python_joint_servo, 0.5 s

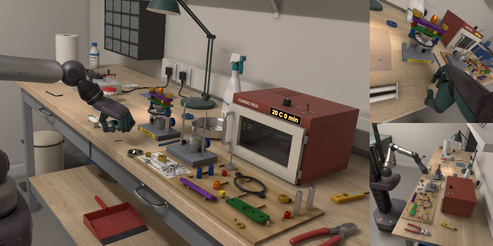R joints -98 57 -101 115 48 44 25, 480 144 26, 15 8 -99, 80 -59 7, 8, tips 17 30 106, 18 64 108, 6 43 74, -10 40 66, -22 39 60. Torso joints 521. Base. Camera -73 -907 456, 58 75 -31, 80 -59 7
arm.servo_j([-1.716, 0.993, -1.765, 1.999, 0.833, 0.768, 0.429])
arm.gripper.move(0.008)
arm.move_thumb(0.017, 0.030, 0.106)
arm.move_index(0.018, 0.064, 0.108)
arm.move_middle(0.006, 0.043, 0.074)
arm.move_ring(-0.010, 0.040, 0.066)
arm.move_little(-0.022, 0.039, 0.060)
torso.move(0.521)
base.move(0.000, 0.000, 0.000)

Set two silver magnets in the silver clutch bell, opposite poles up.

arm.servo_j([-1.584, 1.419, -1.889, 1.771, 0.789, 1.324, 1.463])
arm.gripper.move(0.009)
arm.move_thumb(0.017, 0.029, 0.107)
arm.move_index(0.017, 0.064, 0.108)
arm.move_middle(0.006, 0.043, 0.073)
arm.move_little(-0.021, 0.039, 0.060)
